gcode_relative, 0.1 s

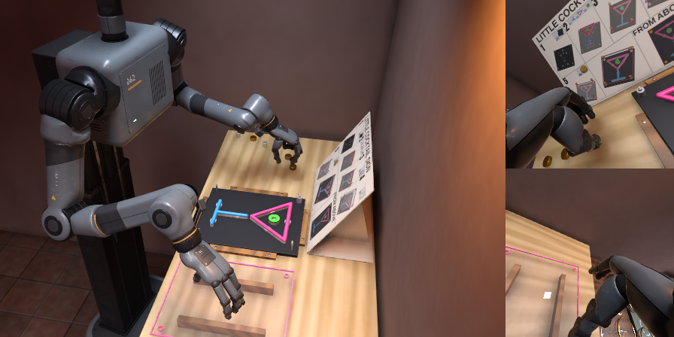R 481 -335 170, 0 1 -100, 97 -26 0, 96, tips 17 -13 122, 29 106 123, 6 107 125, -18 107 121. L 429 321 90, 0 -1 -100, -91 -41 0, 30, tips 17 -23 123, 26 -70 125, 6 -70 125, -13 -40 67. Base. Camera 798 -937 1006, -29 75 -59, 93 37 1

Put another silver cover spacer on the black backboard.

T2 G91 G1 X-12.4 Y16.2 Z-1.2 A-0.1 B-0.1 C4.0 S30.3
